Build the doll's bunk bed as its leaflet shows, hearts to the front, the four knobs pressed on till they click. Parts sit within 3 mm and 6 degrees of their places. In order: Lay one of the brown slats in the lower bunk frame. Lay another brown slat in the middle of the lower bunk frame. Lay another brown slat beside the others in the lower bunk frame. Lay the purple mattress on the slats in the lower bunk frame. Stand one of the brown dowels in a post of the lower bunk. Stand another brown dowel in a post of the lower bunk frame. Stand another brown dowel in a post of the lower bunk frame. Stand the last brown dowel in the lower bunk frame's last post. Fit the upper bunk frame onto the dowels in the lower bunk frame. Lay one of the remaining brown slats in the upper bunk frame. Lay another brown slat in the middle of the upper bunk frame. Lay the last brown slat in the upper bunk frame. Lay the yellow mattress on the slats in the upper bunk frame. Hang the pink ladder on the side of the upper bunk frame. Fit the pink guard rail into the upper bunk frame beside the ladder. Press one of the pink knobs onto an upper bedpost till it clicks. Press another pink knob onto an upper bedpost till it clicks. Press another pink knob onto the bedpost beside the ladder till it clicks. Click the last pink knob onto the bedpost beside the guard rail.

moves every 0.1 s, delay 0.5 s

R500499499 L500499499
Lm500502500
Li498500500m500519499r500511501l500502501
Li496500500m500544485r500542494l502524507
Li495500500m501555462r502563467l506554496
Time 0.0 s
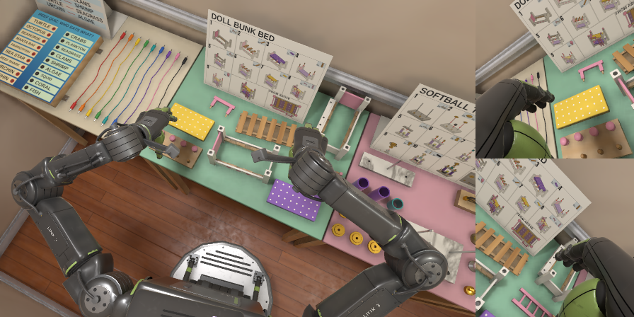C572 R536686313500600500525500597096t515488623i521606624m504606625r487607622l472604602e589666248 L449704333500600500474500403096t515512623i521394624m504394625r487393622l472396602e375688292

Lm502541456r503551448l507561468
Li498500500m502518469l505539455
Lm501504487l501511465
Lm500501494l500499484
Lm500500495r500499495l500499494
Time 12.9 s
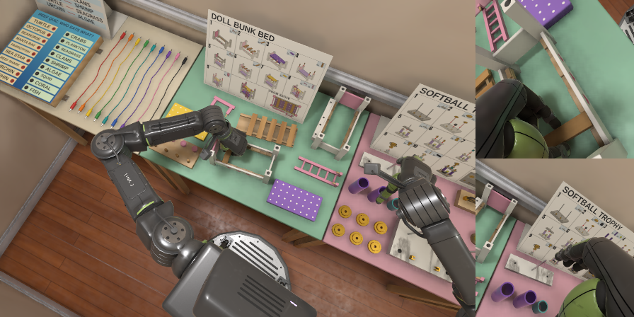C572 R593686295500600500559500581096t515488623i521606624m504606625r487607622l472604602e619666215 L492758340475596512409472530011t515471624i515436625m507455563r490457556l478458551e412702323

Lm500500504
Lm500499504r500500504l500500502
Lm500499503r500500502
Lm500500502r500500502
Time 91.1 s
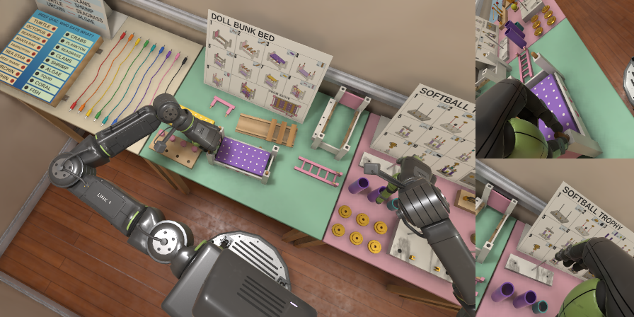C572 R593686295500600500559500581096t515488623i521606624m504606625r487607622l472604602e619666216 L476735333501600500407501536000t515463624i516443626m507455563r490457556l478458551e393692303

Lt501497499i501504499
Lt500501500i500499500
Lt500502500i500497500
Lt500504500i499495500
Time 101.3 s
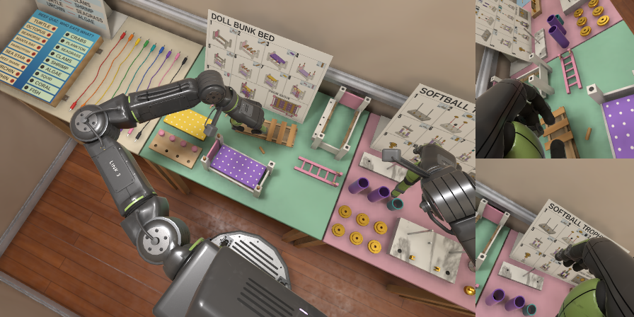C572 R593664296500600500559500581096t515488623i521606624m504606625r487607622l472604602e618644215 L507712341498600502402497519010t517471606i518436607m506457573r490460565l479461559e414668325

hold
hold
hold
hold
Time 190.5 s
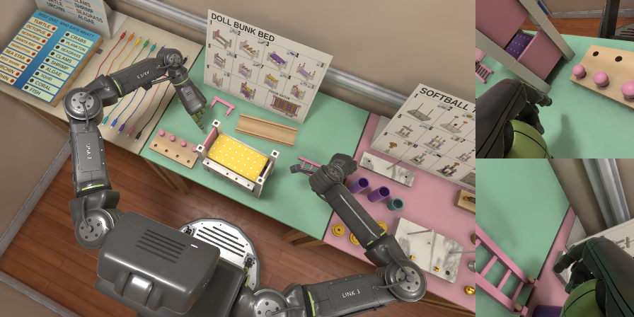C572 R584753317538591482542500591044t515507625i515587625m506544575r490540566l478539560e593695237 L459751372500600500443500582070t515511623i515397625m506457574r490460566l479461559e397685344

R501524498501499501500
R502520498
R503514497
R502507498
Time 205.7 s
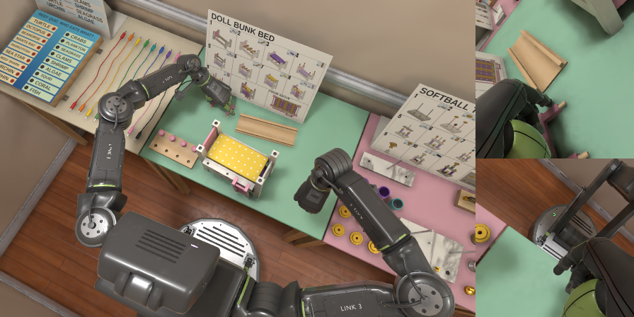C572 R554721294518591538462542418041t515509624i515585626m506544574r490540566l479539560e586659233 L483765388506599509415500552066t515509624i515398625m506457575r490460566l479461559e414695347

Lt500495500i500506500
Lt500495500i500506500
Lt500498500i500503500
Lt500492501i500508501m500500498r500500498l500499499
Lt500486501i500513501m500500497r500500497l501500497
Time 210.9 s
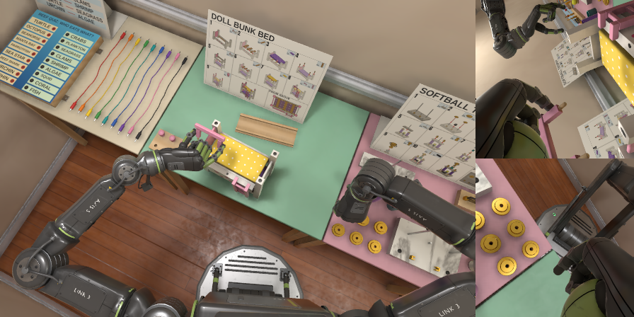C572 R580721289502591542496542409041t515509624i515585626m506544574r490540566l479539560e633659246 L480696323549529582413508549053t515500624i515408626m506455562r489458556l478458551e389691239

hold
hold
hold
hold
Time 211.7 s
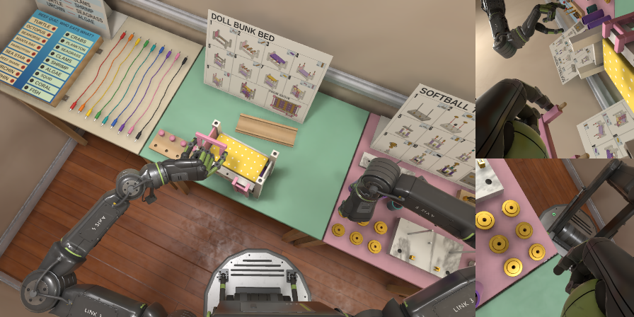C572 R582721289501591542499542409041t515509624i515585626m506544574r490540566l479539560e636659247 L481696320546529584411509546053t515500624i515408626m506455562r489458556l478458551e392691234

L502512484509501497500
L501522488512501497500
L500529493514501496500
L500534496514501496500
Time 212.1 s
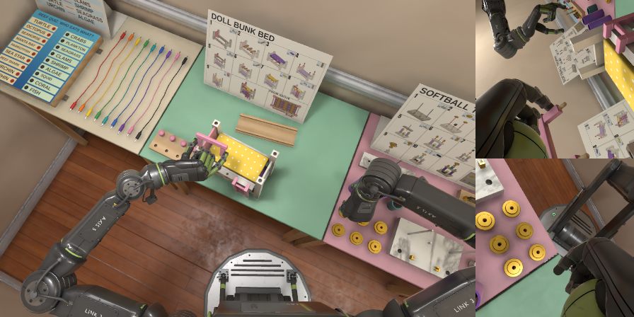C572 R582721289501591542499542409041t515509624i515585626m506544574r490540566l479539560e636659247 L481696318546527585411508546053t515500624i515408626m506455562r489458556l478458551e391691232

L501536498514501497500
L501533499513500497500
L500526499509500498500
L500517499505500499500
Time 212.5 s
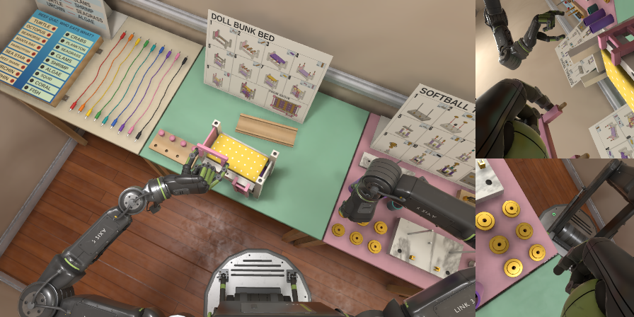C572 R582721289501591542499542409041t515509624i515585626m506544574r490540566l479539560e636659247 L481702313548511587412505548053t515500624i515408626m506455562r489458556l478458551e389697226

L501507499
hold
hold
L501500500
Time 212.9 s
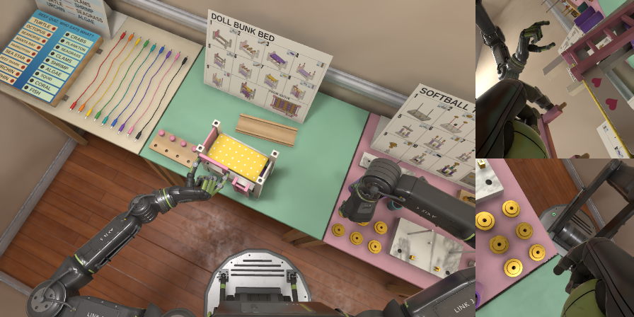C572 R582721289501591542499542409041t515509624i515585626m506544574r490540566l479539560e636659247 L481716312549492587413501549053t515500624i515408626m506455562r489458556l478458551e390704226

L502502501
L502503502501500500500
L503503502
L503503502501501499500
L502503503
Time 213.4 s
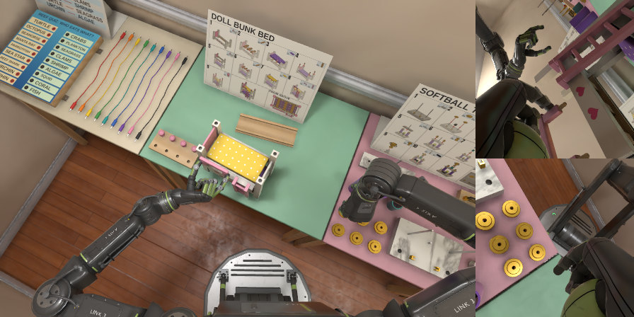C572 R582721289501591542499542409041t515509624i515585626m506544574r490540566l479539560e636659247 L481719312549490587413500549053t515500624i515408626m506455562r489458556l478458551e390705226

L502503503
hold
hold
L500502499
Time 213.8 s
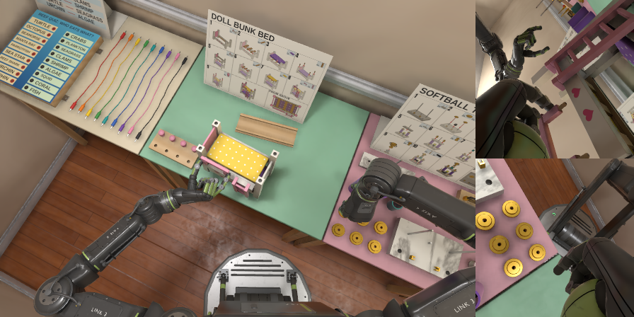C572 R582721289501591542499542409041t515509624i515585626m506544574r490540566l479539560e636659247 L482721313549489586413500549053t515500624i515408626m506455562r489458556l478458551e391707228

L500504499
L500505499t502483500i501516500r500499500
L500505499
L500505500
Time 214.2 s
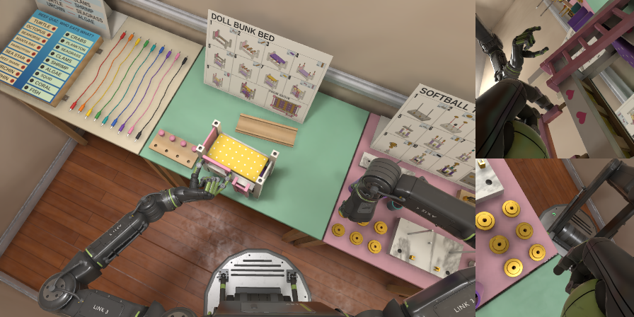C572 R582721289501591542499542409041t515509624i515585626m506544574r490540566l479539560e636659247 L483722314549488586413500550053t515500624i515408626m506455562r489458556l478458551e391708229

L501503500
L501501499t500483501
hold
hold
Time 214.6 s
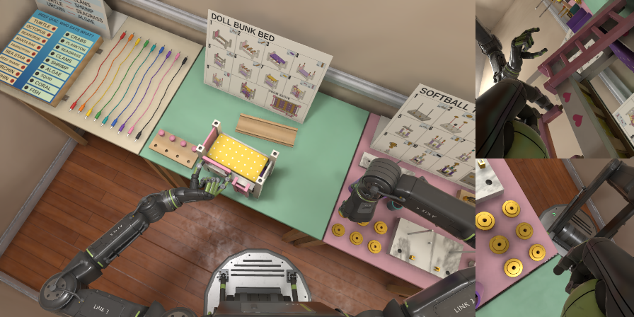C572 R582721289501591542499542409041t515509624i515585626m506544574r490540566l479539560e636659247 L483724314549488586413500550053t515499624i515408625m506455562r490457556l478458551e392709229

hold
Lt500489501i501510501
Lt500497500i500502500
Lt500502500i500498500
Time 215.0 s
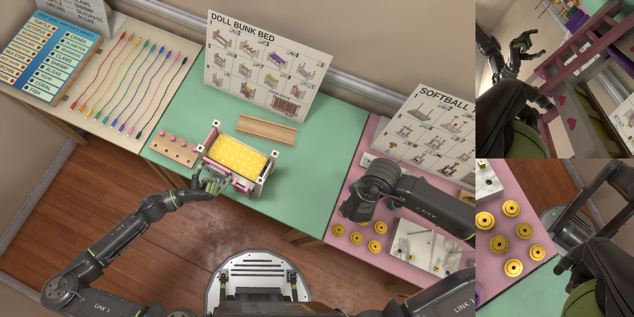C572 R582721289501591542499542409041t515509624i515585626m506544574r490540566l479539560e636659247 L483726314549488586413500550053t516499624i515408625m506455562r490457556l478458551e392710229

Lt500504500i500497500
Lt500506500i500494500m500500501r500501501l500500501
Lt500506500m500501505r500502503l501502503
Lm500502507r500501503l500501503
Lt499500500m500502508r500501506l501502505
Li500501500m500500506l500500503
Lt500499500m500500504r500500503l500500503
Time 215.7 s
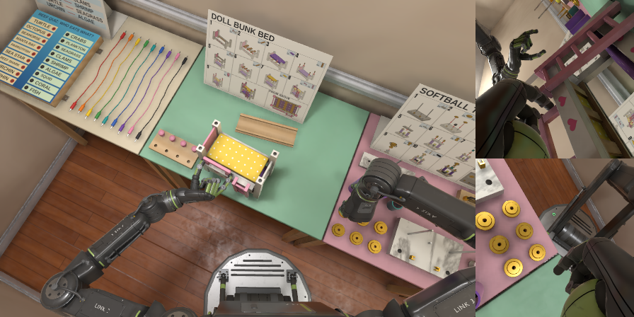C572 R582721289501591542499542409041t515509624i515585626m506544574r490540566l479539560e636659247 L483726314549488586413500550059t516503625i515403625m506455563r490457556l478458551e392710229

Lt500499500r500500502l500500502
Lm500500502r500500502
Lr500500502
Ll501500501
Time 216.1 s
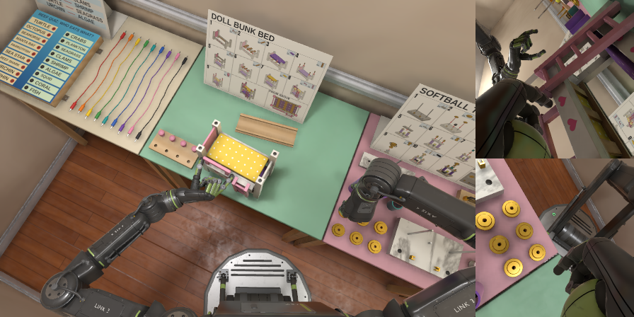C572 R582721289501591542499542409041t515509624i515585626m506544574r490540566l479539560e636659247 L483726314549488586413500550062t515506625i515401625m506457571r490459562l478460556e392710229

L500499499r500501501
L497500494
L494500488r500501501l500501501
L492494487498500500500
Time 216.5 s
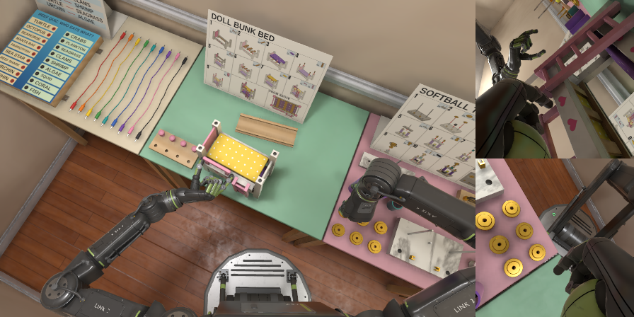C572 R582721289501591542499542409041t515509624i515585626m506544574r490540566l479539560e636659247 L483726314549488586413500550061t515505625i515401625m506457574r490459565l478460558e392710229

L492486490495500501500
L491475498490501502500
L488466506485501502500t500499500i500503501
L486464514482500503500t500489500i500513501
L485468520481499503500i500513500
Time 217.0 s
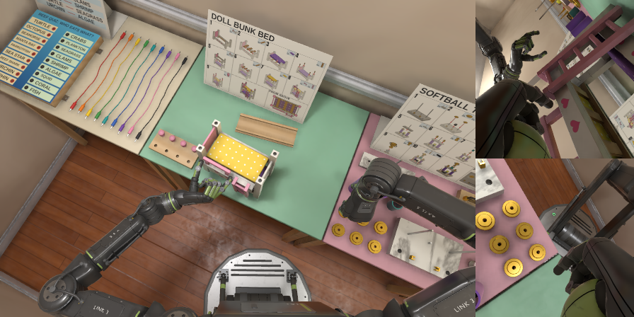C572 R582721289501591542499542409041t515509624i515585626m506544574r490540566l479539560e636659247 L481726311549488586413501550061t515505625i515401625m506456574r490460566l479461559e390707225

L485470524480498503500t500490499e502489517
L484471528477498504500t500491499i500509499e505487526
L484472532474497504500t500490500i500512500e509486534
Re500498500 L484479534474495505500t500488500i500512500e512485537
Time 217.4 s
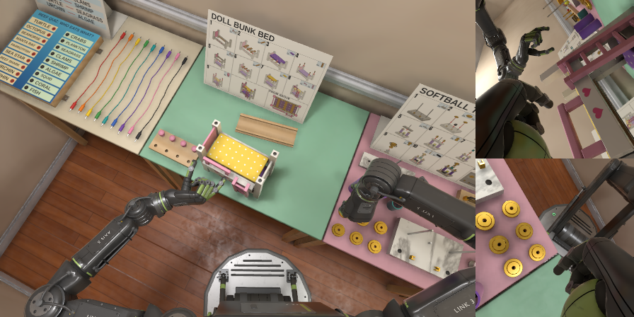C572 R582721289501591542499542409041t515509624i515585626m506544574r490540566l479539560e636659247 L476715312550505586414507550059t515504625i515403626m506456574r490460566l478461560e389699223

L485488533476495505500t500490500i500505500e515485536
L487502529478495505500t500501500i500502500e516486533
L488513526478494506500t500497499i500507499m500500499r500500499l501499499e517490531
L491524522477493506500t500501500i500501500m500500499r500499500l501500500e518492530
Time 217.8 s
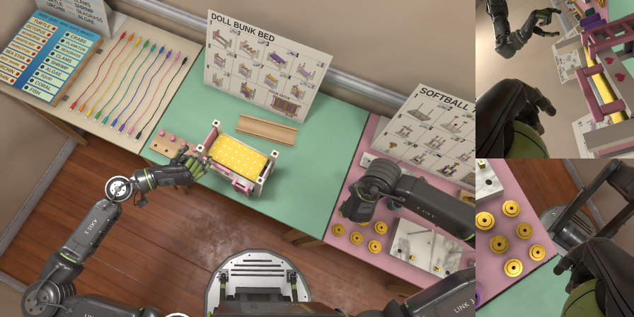C572 R582721289501591542499542409041t515509624i515585626m506544574r490540566l479539560e636659247 L469703323547535581412516544038t515490624i515419625m506456575r490460566l478461560e391694233

L494534517476493507500t500493499i500506499m500500499r500500499l500500499
L497539513475492508500t500498500i500498500m500500501r500500501l500500501
L498541510476492509500t500496500i500503500m500500501r500500499l500500499
L500544508477492510500t500500501i500497501r500500501l500500501
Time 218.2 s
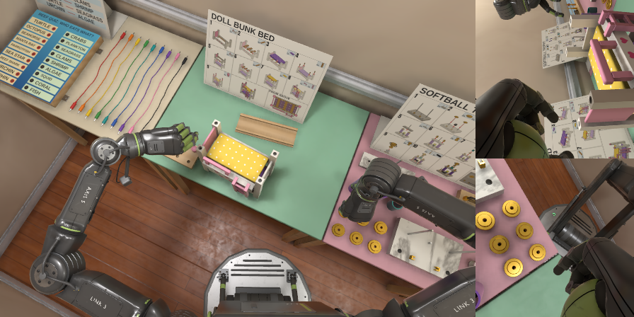C572 R582721289501591542499542409041t515509624i515585626m506544574r490540566l479539560e636659247 L462703337538566565408523531026t515482624i515427625m506456574r490460566l478461560e399688249

L500547507478491510500
L501545505480492510500
L501541503483493509500
L501531502489495507500l501500500
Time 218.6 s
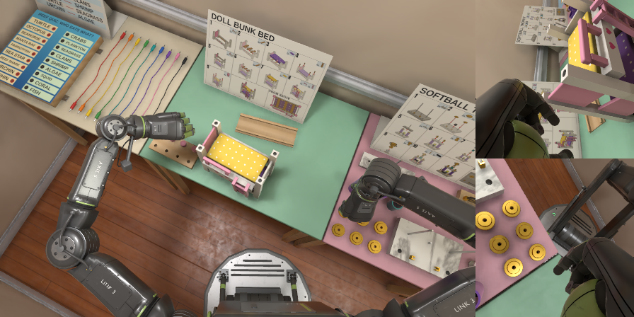C572 R582721289501591542499542409041t515509624i515585626m506544574r490540566l479539560e636659247 L459719344523589539403520512020t515478624i515430625m506457574r490460566l479461560e408687261

L501521500493497504500
L500509499
L500502499
hold
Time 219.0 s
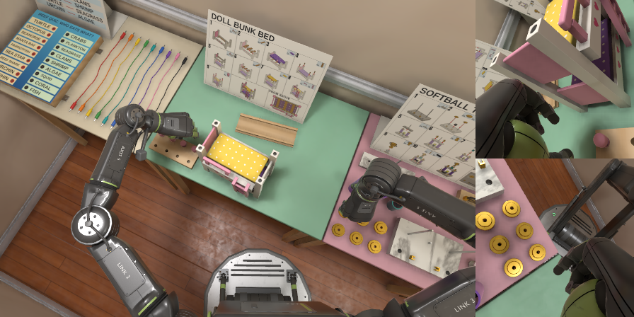C572 R582721289501591542499542409041t515509624i515585626m506544574r490540566l479539560e636659247 L458740346506599509400507496021t515478625i515428626m506457574r490460567l478461560e419690272

hold
L502504497500500501500
L504509495
L504515494
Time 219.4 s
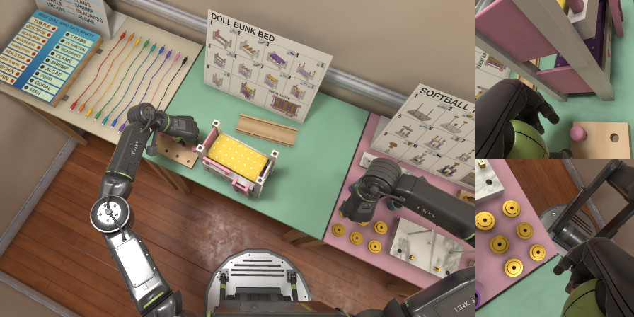C572 R582721289501591542499542409041t515509624i515585626m506544574r490540566l479539560e636659247 L458748346501600500400501491021t515478625i515428626m506457574r490460567l479461560e422692274

L504518494
L503517496
L501512498
L500506498
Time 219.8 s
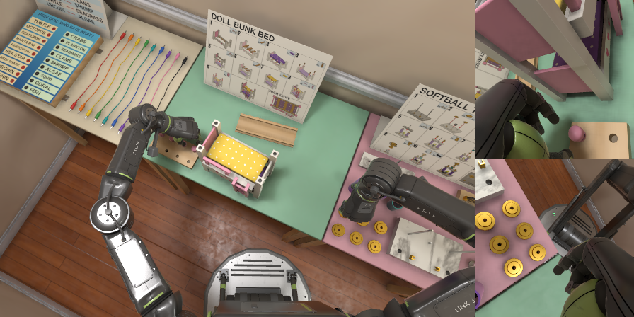C572 R582721289501591542499542409041t515509624i515585626m506544574r490540566l479539560e636659247 L459751345500600500400500491021t515478625i515428626m506457574r490460567l479461560e422693274

hold
hold
Lt500494500i500506500
hold
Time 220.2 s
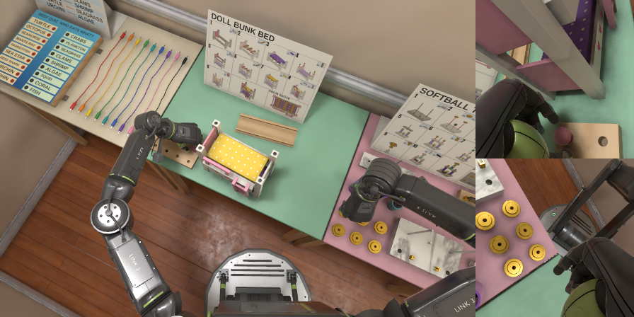C572 R582721289501591542499542409041t515509624i515585626m506544574r490540566l479539560e636659247 L460758344500600500400500491021t515478625i515428626m506457574r490460567l479461560e421696273

Lt500494500i500506500
Lt500495500i500506500
Lt500495500i500506500
Lt500495500i500507500
Lt500497499i500505499r500500499l500500499
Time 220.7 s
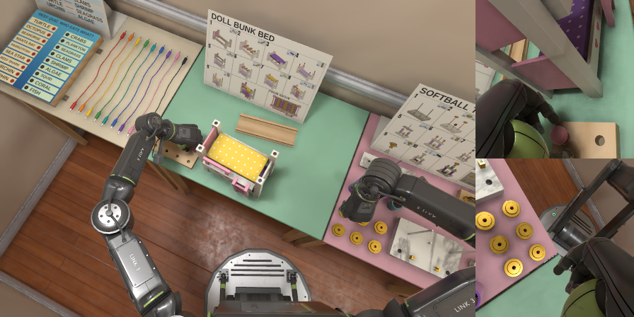C572 R582721289501591542499542409041t515509624i515585626m506544574r490540566l479539560e636659247 L460759343500600500400500491017t515475625i516431626m506457574r490460567l479461560e421696273

Lt501490497i502511496m500500498r500500498l500500498
Lt501484494i503517493m500500497r500500497l500500497
Lt501482494i503518494m500500497r500500497
Lt501481494m500500497r500500497l501500497
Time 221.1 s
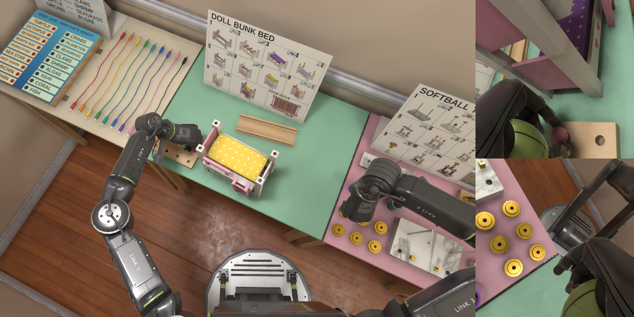C572 R582721289501591542499542409041t515509624i515585626m506544574r490540566l479539560e636659247 L460758343500600500400500491008t515470625i515436626m506457574r490460567l479461560e421696273

Lm500500497r500500497
Lt502482494i503518493m500500497r500500497l501499498
Lm500500497r500500497l500500498
hold
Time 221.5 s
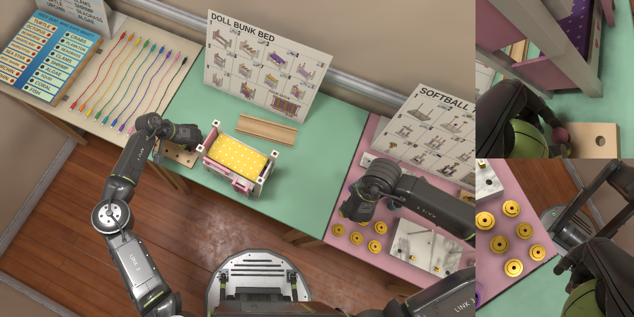C572 R582721289501591542499542409041t515509624i515585626m506544574r490540566l479539560e636659247 L460759343500600500400500491007t515469624i516439625m506456572r490460564l479461558e421696273

L500497500m500500497r500499497l500500498
L500490499
L500481499m500500497l500499498
L501468499
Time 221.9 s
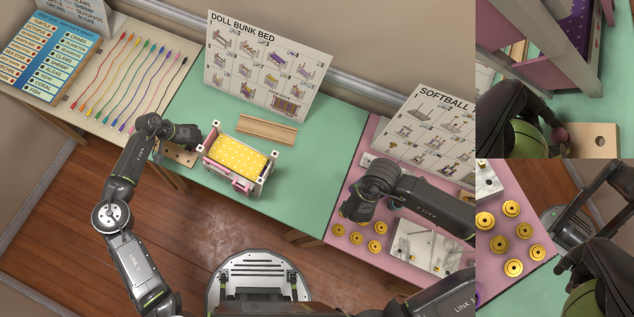C572 R582721289501591542499542409041t515509624i515585626m506544574r490540566l479539560e636659247 L460758343500600500400500491006t515469624i516438626m506456569r490460561l479460555e421696273

L502457499m500499498r500499499l500499499
L502451498
L503448497500501500500
L505447497500504500500t503482495r499499499l500499499e508474502
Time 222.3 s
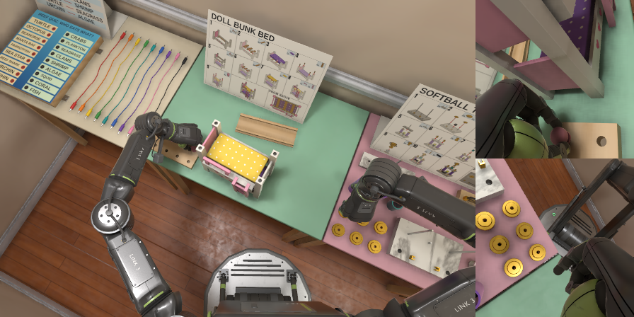C572 R582721289501591542499542409041t515509624i515585626m506544574r490540566l479539560e636659247 L460756343500600500400500491006t515469624i517438626m506456566r490459558l479460553e421694273

L507448497500506500500
L509448495500507500500
L512449494499508500500
L515450492499509500500
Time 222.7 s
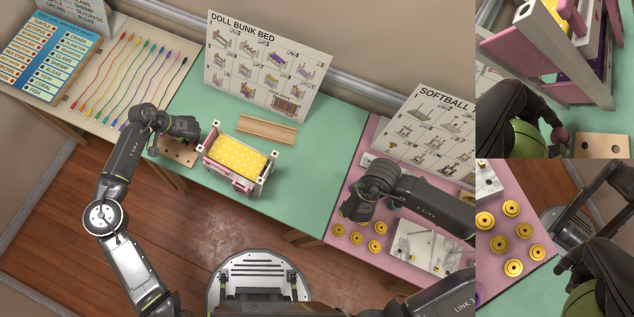C572 R582721289501591542499542409041t515509624i515585626m506544574r490540566l479539560e636659247 L461737343500600500400500491007t515469624i517438626m506455563r490459557l478459552e420685272

L520452490500510500500
L526456487500510500500
L532463485500509500500
L538473482500510500500
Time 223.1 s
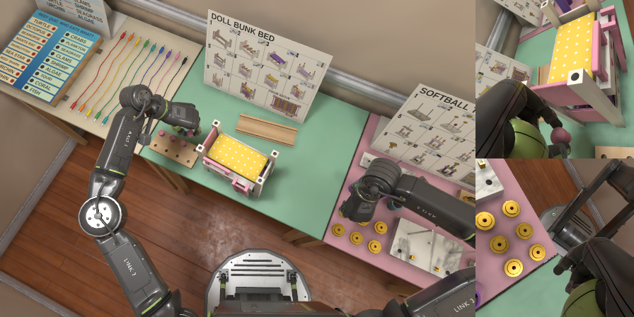C572 R582721289501591542499542409041t515509624i515585626m506544574r490540566l479539560e636659247 L464715342500600501400500501007t515469625i517439626m506455563r490458556l478458551e426675274

L543483480500510500500t504482494i502517494m500500499r500499500
L545494479500510500500
L546503478499509500500
L547508479499509500500
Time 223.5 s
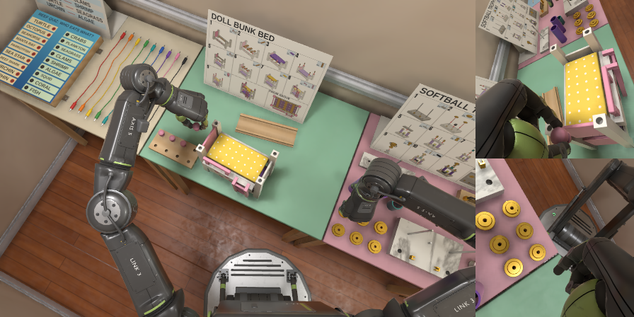C572 R582721289501591542499542409041t515509624i515585626m506544574r490540566l479539560e636659247 L474695337500600500401500515007t515469625i517439626m506455563r490458556l478458551e434666275

L547510481500509499500
L547512484500509499500e521500507
L545514488500508500500
L539515495500506500500
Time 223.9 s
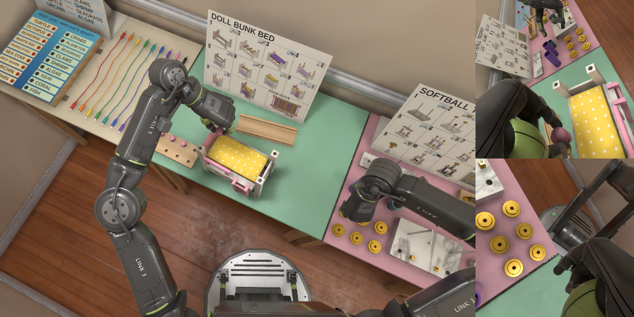C572 R582721289501591542499542409041t515509624i515585626m506544574r490540566l479539560e636659247 L493689328500600501405499530007t516469625i516439626m506455562r490457556l478458551e440663277

L531516502500504499500
L519514505500503499500
L509511505
L502505502
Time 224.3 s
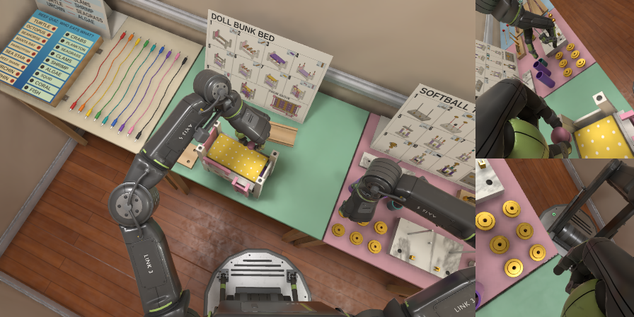C572 R582721289501591542499542409041t515509624i515585626m506544574r490540566l479539560e636659247 L514694321499600500410499543007t517469625i516438626m506455562r490457556l478458551e449664280

hold
hold
L499499499501501500500
hold
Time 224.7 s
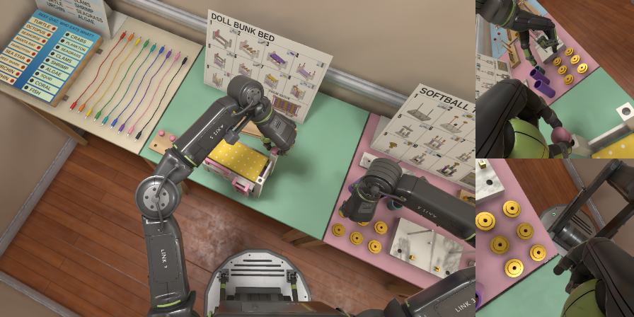C572 R582721289501591542499542409041t515509624i515585626m506544574r490540566l479539560e636659247 L526701322499600499412500548007t517469625i516438626m506455562r490457556l478458551e459667283

hold
Lt501482494
hold
hold
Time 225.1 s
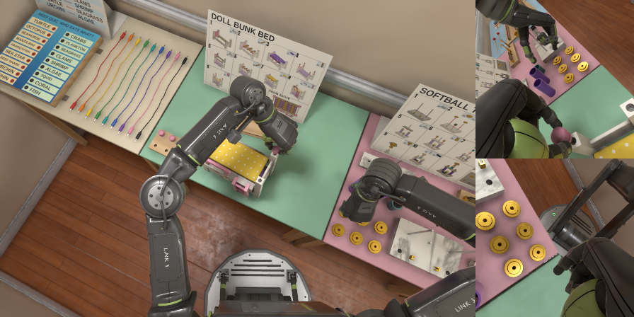C572 R582721289501591542499542409041t515509624i515585626m506544574r490540566l479539560e636659247 L526702322500600500413500548007t517469625i516438626m506455562r490457556l478458551e459667283

L498499499
hold
hold
hold
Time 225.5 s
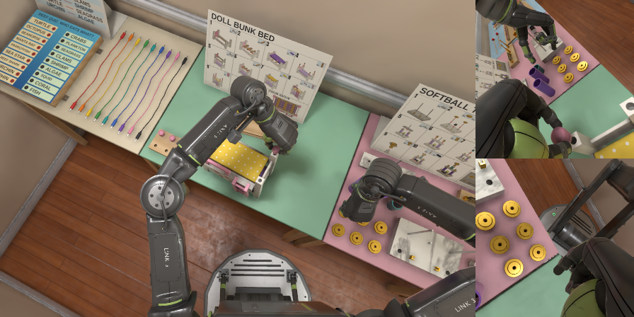C572 R582721289501591542499542409041t515509624i515585626m506544574r490540566l479539560e636659247 L526702322500600500413499549007t516469625i516438626m506455562r490457556l478458551e459667283

L499500498t503474489i504525489m500500501l500500501
L500502498501500501500t504468486i505530486
L500504498502500502500t504467485i506531485
L500504498l501500500
L499504499i506532485
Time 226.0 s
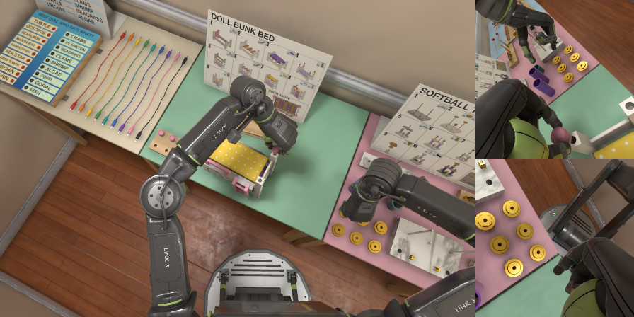C572 R582721289501591542499542409041t515509624i515585626m506544574r490540566l479539560e636659247 L526702322500600500413499549007t516469625i516438626m506455562r490457556l478458551e459667283

L499505499
L499505499
L499505499
L499505498
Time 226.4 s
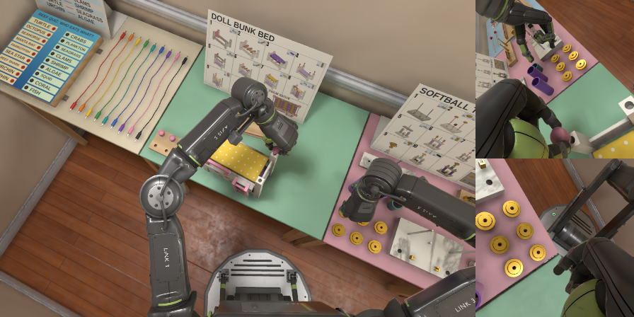C572 R582721289501591542499542409041t515509624i515585626m506544574r490540566l479539560e636659247 L526704322498600502413497549006t516468624i516438626m507455563r490457556l478458551e458667283

L499503498
hold
hold
L499504499
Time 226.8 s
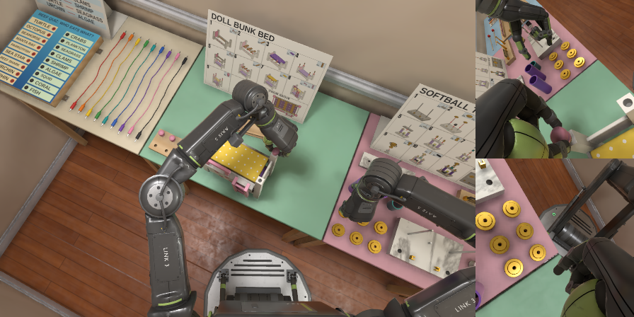C572 R582721289501591542499542409041t515509624i515585626m506544574r490540566l479539560e636659247 L527706322498600502413497549006t516467624i516438626m507455563r490457556l478458551e458669283

L499508499
L499511499
L499514499500500501500
Lt503468486m500500499
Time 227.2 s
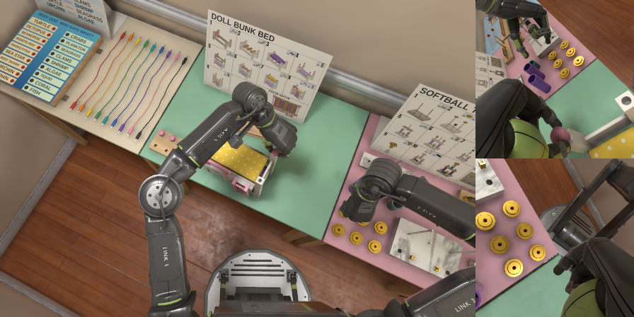C572 R582721289501591542499542409041t515509624i515585626m506544574r490540566l479539560e636659247 L526708322498600502413497549006t516467624i516438626m507455563r490457556l478458551e457669283

L499512500
L499505500
L499499500
L499498500
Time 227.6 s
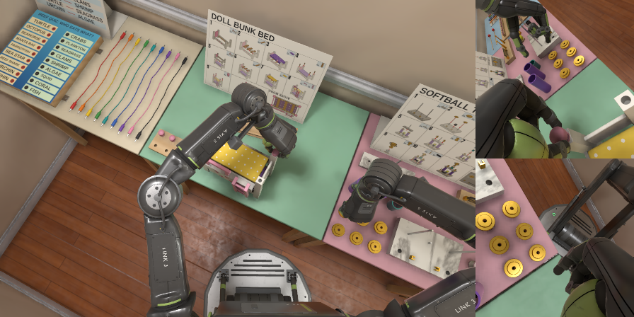C572 R582721289501591542499542409041t515509624i515585626m506544574r490540566l479539560e636659247 L527709322499600503413497549006t516468624i516438626m507455563r490457556l478458551e457670283

Lt502476491i504525490
Lt500491498i501509498
Lt500501500i500499500
Lt500503500i500497500
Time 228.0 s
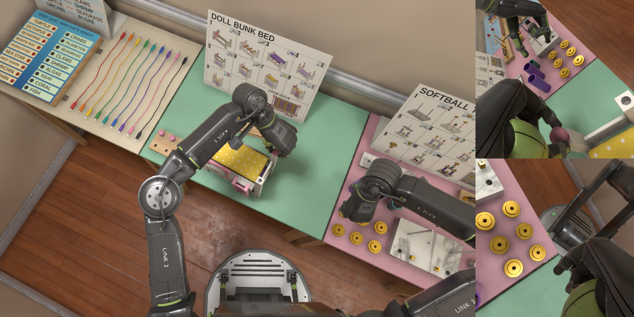C572 R582721289501591542499542409041t515509624i515585626m506544574r490540566l479539560e636659247 L527708322498600502413497549006t515467624i516438626m507455562r490457556l478458551e458669283

Lt500504499i500495499
Lt500507499i500493499m500501505r500502503l501502502
Lt500506500m500501506r500503504l501503503
Lt500503500i500498500m500500506r500502507l500502505
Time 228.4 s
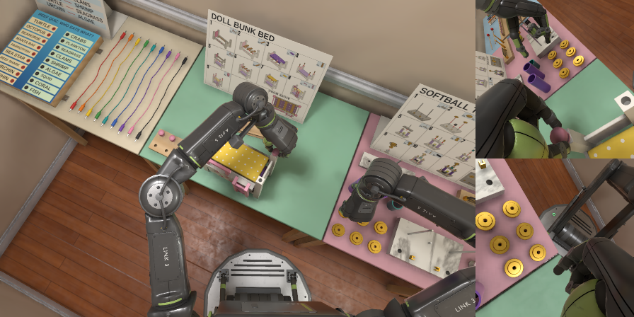C572 R582721289501591542499542409041t515509624i515585626m506544574r490540566l479539560e636659247 L527708322497600502413497549008t515469625i515437626m507455562r490457556l478458551e458669283

Lm500500506
Lm500500506r500500504l500500502
Lm500501504l501500502
Lm500500502r500500502
